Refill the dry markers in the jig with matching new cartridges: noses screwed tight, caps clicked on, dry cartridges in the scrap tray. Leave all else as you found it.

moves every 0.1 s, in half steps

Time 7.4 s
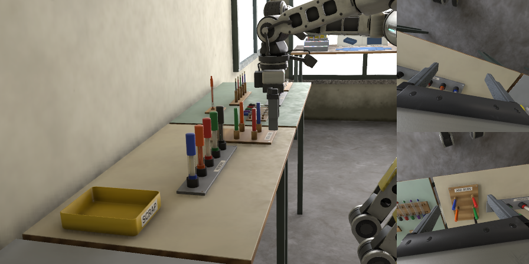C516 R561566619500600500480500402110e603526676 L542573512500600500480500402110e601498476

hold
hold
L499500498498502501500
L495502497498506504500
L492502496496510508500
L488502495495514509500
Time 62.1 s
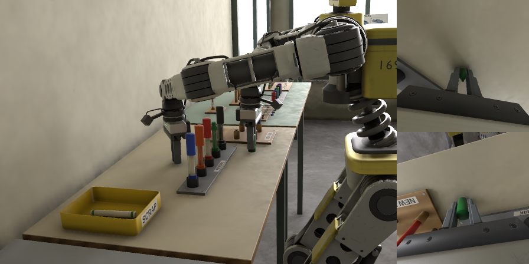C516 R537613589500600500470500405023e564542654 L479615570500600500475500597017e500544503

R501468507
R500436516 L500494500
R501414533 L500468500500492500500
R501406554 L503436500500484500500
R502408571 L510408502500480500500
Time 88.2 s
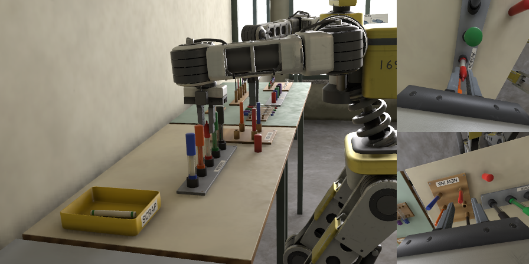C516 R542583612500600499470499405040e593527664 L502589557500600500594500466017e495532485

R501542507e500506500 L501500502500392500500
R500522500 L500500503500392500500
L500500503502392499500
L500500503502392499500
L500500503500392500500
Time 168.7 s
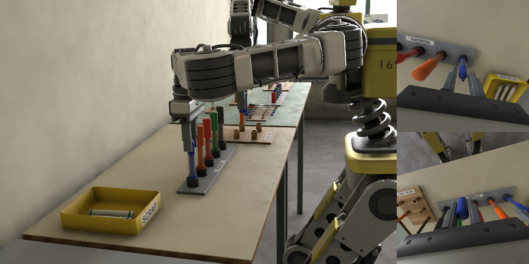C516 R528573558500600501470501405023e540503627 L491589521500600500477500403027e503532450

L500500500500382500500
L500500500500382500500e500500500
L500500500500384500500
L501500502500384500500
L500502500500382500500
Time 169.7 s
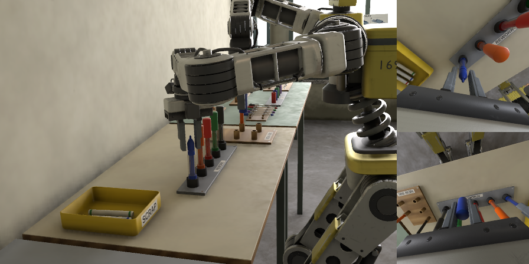C516 R528573558500600501470501405023e540503627 L491589521500600500592500540027e503534450

L500500500500382500500
L500500500500382500500
L498500501500384500500
L500500500500384500500e500498500
L500502500500382500500
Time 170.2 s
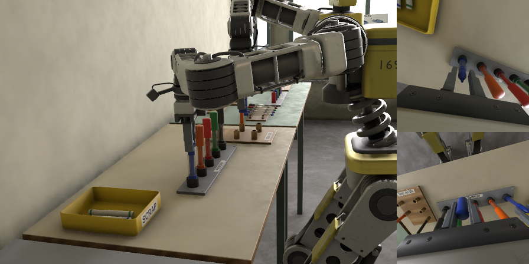C516 R528573558500600501470501405023e540503627 L491589521500600500505500600027e504536450

L500500500500382500500
L500500500500390500500
L500500500500426500500
L500500500500466500473
L500500500499494498500
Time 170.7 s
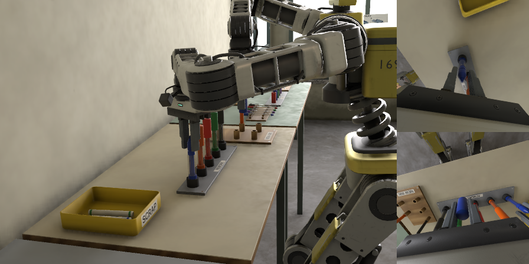C516 R528573558500600501470501405023e540503627 L491589521500600500433500574017e504537450

L498502501500516500500
L498502501500558500500
L498502501500598500500
L498502501500616500500e498492501
L498502501500618500500
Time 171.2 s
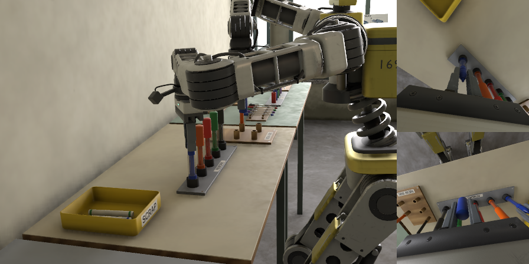C516 R528573558500600501470501405023e540503627 L491589521500600500488500599017e504536450

L498502501500620500500
L498502501500620500500
L498502501500620500500
L498502501500620500500e498492501
L498502501501618502500
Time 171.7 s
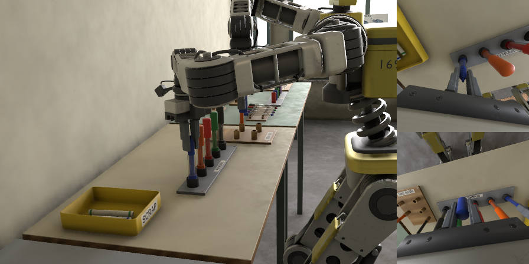C516 R528573558500600501470501405023e540502627 L491589521500600500584500555017e503535450

L498502501501618502500
L498502501500618500500
L498502501500620500500
L498502501501620502500e500492497
L498502501501618502500
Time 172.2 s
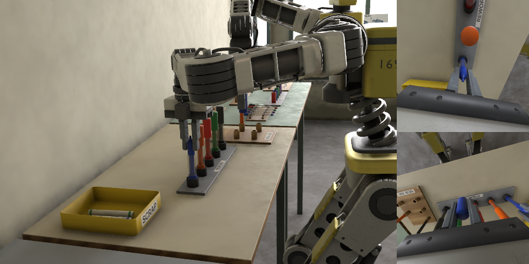C516 R528574558500600501470501405023e540503627 L491590521500600500586500450017e503533450

L498502501500618500500
L498502501500618500500
L498502501501618502500
L498502501501620502500
L498502501500620500500e498490501
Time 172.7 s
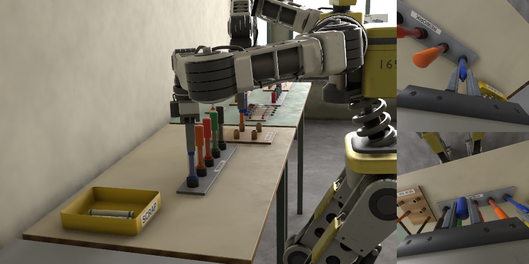C516 R528573558500600501470501405023e540503627 L491590521500600500494500400017e503533450

L498500501500612500500
L498500501500576500500
L498500501503536500500
L498500501503512500500
L498500501500504500500
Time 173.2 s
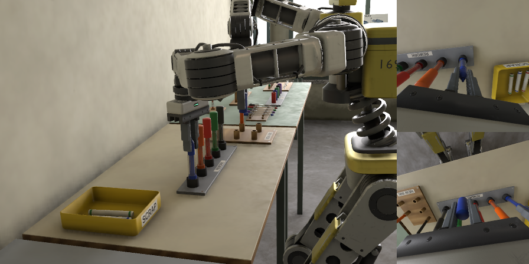C516 R528573558500600501470501405023e540503627 L491590521500600500440500420017e503532450

hold
hold
L498500501501492502510
L498500501501478502500
L498500501500442500500
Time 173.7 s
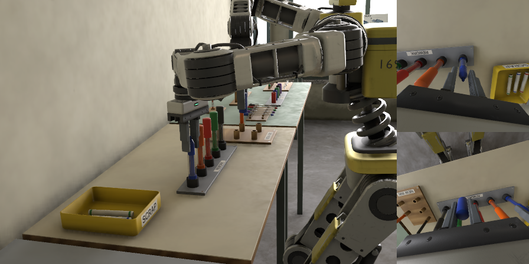C516 R528573558500600501470501405023e540503627 L491590521500600500445500417027e503532450

L500500500500404500500
L502500499500386500500
L502500499502382499500
L500500500500382500500e500498497
L500502500500384500500
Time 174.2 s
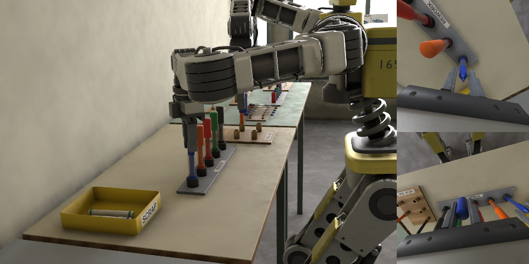C516 R528574558500600501470501405023e540503627 L491590521500600500532500405027e503533450

L500500503500384500500
L500500500500382500500
L500500500500382500500
L500500500500382500500
L500500500500382500500e500498500
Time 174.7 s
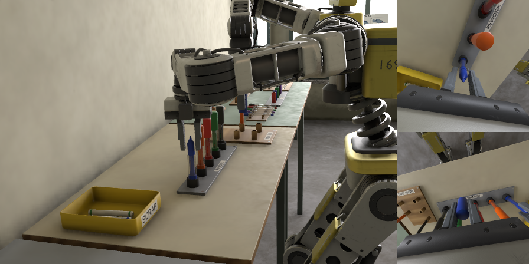C516 R528573558500600501470501405023e540503627 L491590521500600500600500497027e503534450

L500500500500384500500
L500500500500384500500
L500500500500382500500
L500500500500382500500
L500500500500384500500
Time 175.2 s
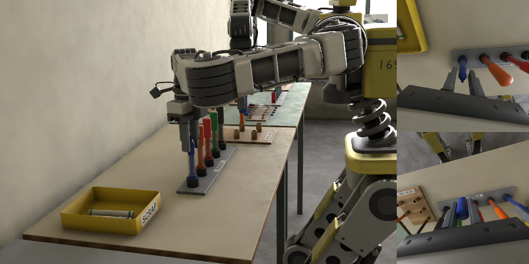C516 R528574558500600501470501405023e540503627 L491590521500600500547500588027e503535450

L500500500500384500500
L499500498500382500500e500500503
L499500498500382500500
L500500500500390500500
L500500500499426498500
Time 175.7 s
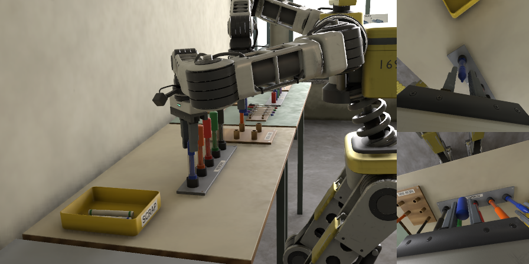C516 R528573558500600501470501405023e540503627 L491590521500600500444499583027e504536450

L500500500499466498473
L500502500500494500500
L500502503501516502500
L500502503500558500500
L500502503500598500500
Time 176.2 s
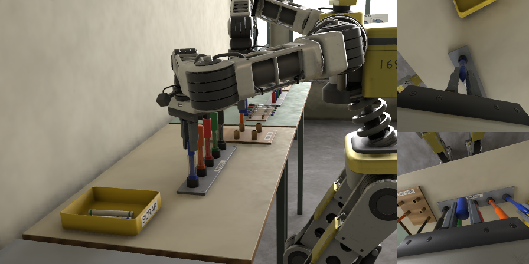C516 R528574558500600501470501405023e540503627 L491590521500600500448500585017e504537450

L500502503500616500500e499490498
L500502503500620500500
L500502503500620500500
L498502501502618499500
L498502501502618499500
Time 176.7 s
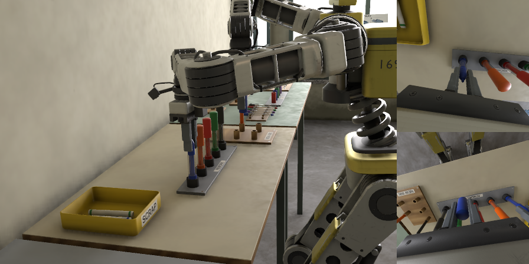C516 R528573558500600501470501405023e540503627 L491590521500600500543500590017e503535450

L500502500501616502500
L500502500501616502500
L498502501500618500500e498492501
L498502501500618500500
L498502501500618500500
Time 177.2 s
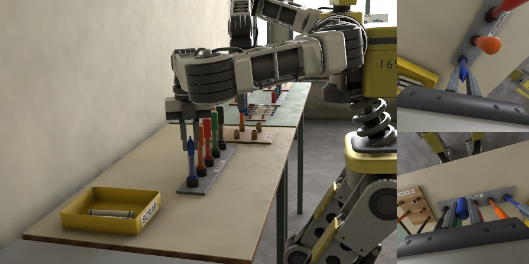C516 R528573558500600501470501405023e540502627 L491590521500600500600500491017e503534450

L497502500500618500500
L497502500501616502500
L497502500501616502500e500492497
L497502500500618500500
L497502500500618500500
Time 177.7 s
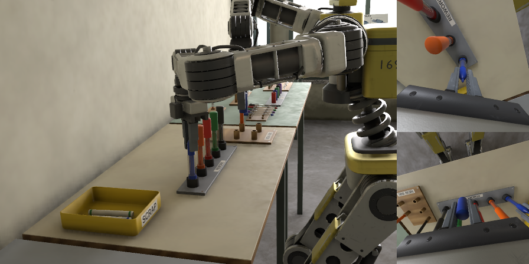C516 R528574558500600501470501405023e540503627 L491590521500600500537500407017e503533450

L496502501500618500500
L497502503500618500500
L500500503500612500500
L501500502500578500500
L500500500500538500500e500494497
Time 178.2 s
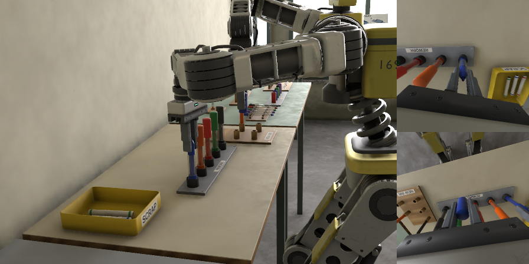C516 R528573558500600501470501405023e540503627 L491590521500600500444500417017e503533450

L500500500500514500500
hold
hold
L500500500500500500523
hold
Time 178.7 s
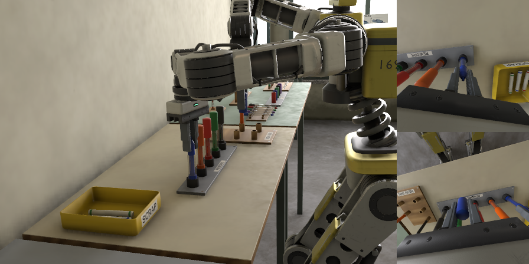C516 R528573558500600501470501405023e540503627 L491590521500600500440500420022e503532450

hold
hold
L500496500
L500468497500494500500
R497500497 L497440490500486500500
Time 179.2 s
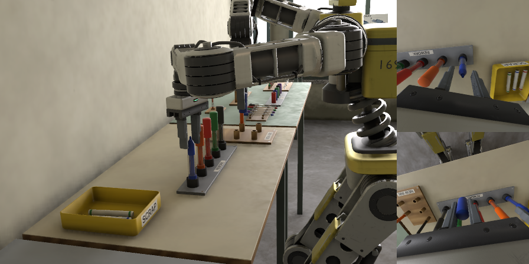C516 R528574558500600501470501405023e540503627 L491585520500600500442500418040e503531450

R479496478 L482432466500480500500
R456494456 L466442437500476500500
R439492436e467500436 L453464412500474500500
R429490424498500501500e466502422 L445486400500474500500
R422490419e468508415 L441494395500474500500
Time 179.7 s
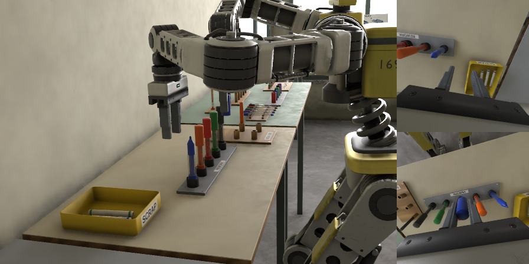C516 R515572545500600501470501405023e533503613 L481574503500600500460500408040e511526437

R422490419e473514411 L443498394500474500500
R422492419e477518407 L448498400500474500500
R423498421e483522402 L454498411500478500500
R435520434 L465498433498484501500
R449544451 L476500455498490501500
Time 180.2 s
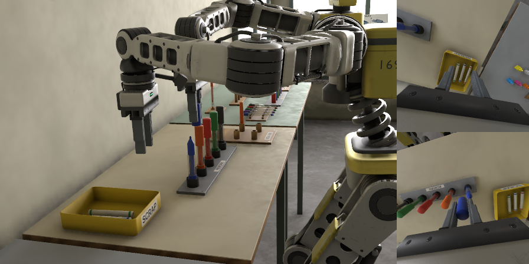C516 R495572524501600500470501405023e528509588 L468574477500600501481501402040e520526428

R470568473 L488498479
R488580489
R499566498
R500544500
R500530500
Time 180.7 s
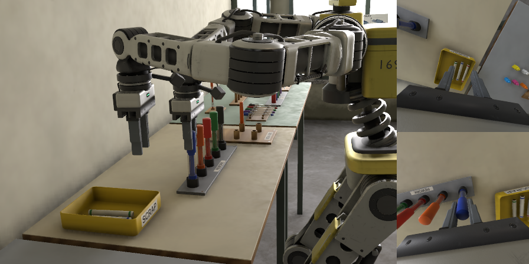C516 R491589521500600500470500405023e526519582 L466574475500600500482500402040e520526427

R500524500
R501522502
R501528502
R500518500
R502506499
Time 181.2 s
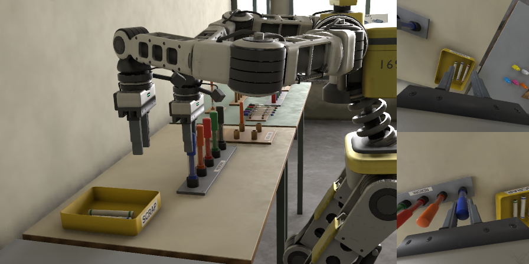C516 R491590521500600500470500405023e526520582 L466574475499600500482500402040e520526427

R503504500 L497502500
hold
hold
R500500500
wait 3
R500500500500500500525
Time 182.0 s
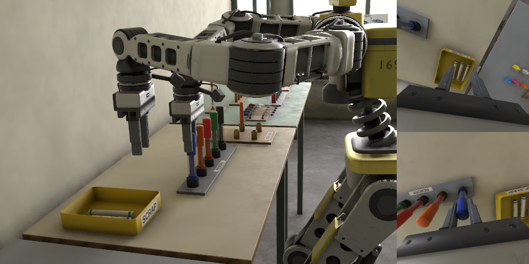C516 R491590521500600500470500405023e526520582 L466574475500600500482500402040e520526427

hold
hold
hold
R500498500
R500474500
R503440500500500500540
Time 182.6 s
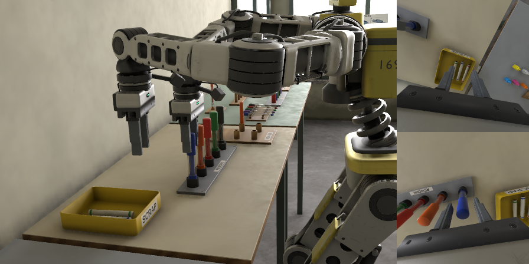C516 R491588521500600500470500405048e526519582 L466574475500600500482500402040e520526427

R519418510500500500540
R542412522500498500540
R562422534499500498523
R575440539
R565460534
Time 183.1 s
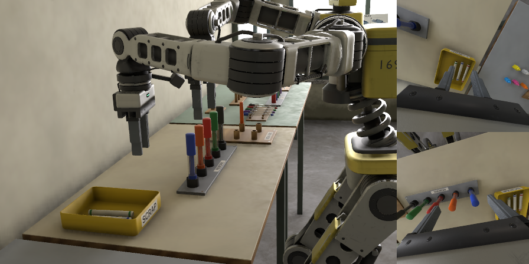C516 R503567527500600499470499405110e529505595 L466574475500600500482500402040e520526427

R546476524
R524488514502500499500
R509496505
hold
hold
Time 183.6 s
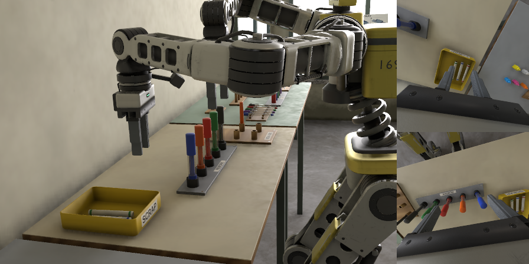C516 R510563531500600500470500405110e531502600 L466574475500600500482500402040e520526427

hold
hold
hold
hold
hold
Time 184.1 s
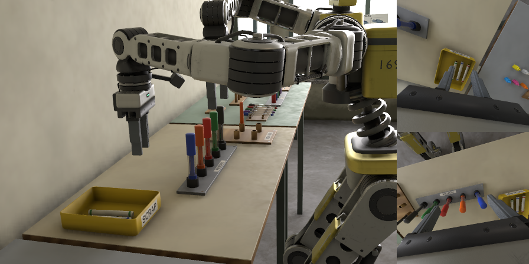C516 R510563531500600500470500405110e531502600 L466574475500600500482500402040e520526427

hold
hold
hold
hold
hold
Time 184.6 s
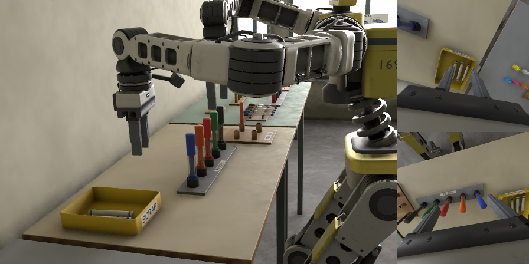C516 R510563531500600500470500405110e531502600 L466574475500600500482500402040e520526427

done
